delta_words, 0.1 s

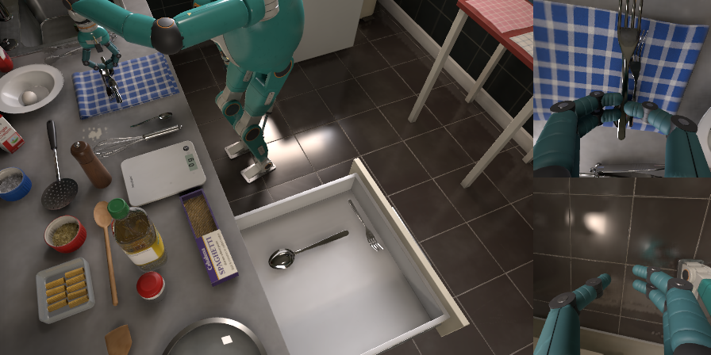R -189 1505 1651, 10 97 20, 51 13 -85, 30, tips 0 -24 146, 12 22 147, -12 22 147. L -534 848 979, 2 100 -7, -89 -1 -46, 2, tips 0 11 130, 12 -7 131, -12 -8 131. Base. Camera 1832, 0 84 54, 100 0 0

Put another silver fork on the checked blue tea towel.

R right 0 open 1t500500500i500500500m500500500 L left 7 down 16 away 17 ccw 3 close 2t500497498i500503498m500501499 B500500500
